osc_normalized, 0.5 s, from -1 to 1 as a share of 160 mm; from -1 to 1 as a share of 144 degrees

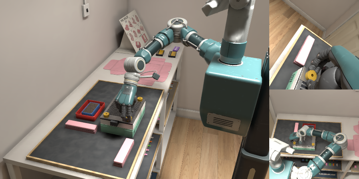R 406 25 113, -1 -1 -100, -7 100 -1, 18, tips 13 29 124, 23 62 125, 6 63 124, -10 43 55, -22 42 51. Base. Camera 20 855 743, 35 -81 -48, -91 -41 2

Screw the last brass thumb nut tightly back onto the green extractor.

[0.010, 0.005, 0.000, 0.000, -0.002, -0.226, 0.93, 0.000, 0.000, 0.000, 0.001, 0.009, 0.007, 0.000, 0.000, 0.000, 0.000, 0.000, 0.000, 0.000, 0.000, 0.000, 0.000, 0.000, 0.000]
